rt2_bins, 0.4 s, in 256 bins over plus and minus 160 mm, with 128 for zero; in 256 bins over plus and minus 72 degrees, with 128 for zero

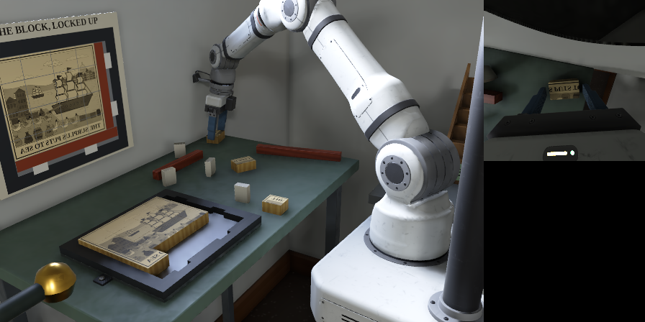R 712 -179 28, 16 6 -99, 36 -93 0, 72. Base. Camera -201 803 461, 60 -71 -37, -78 -63 -4

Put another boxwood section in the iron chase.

0 128 128 128 128 128 128 144 128 128 128
